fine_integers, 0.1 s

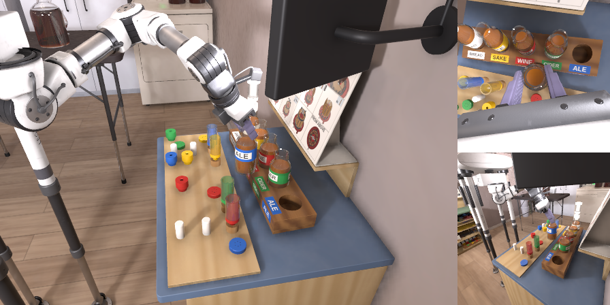R 745 50 202, 43 26 -86, 53 -85 1, 37. Base. Camera 674 -652 606, 3 83 -56, 100 -3 1
74477,5028,20223,-27973,-7990,-7633,3680,0,0,0

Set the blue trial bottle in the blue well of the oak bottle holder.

76096,2642,20599,-28804,-5821,-7890,3095,-7,3,0
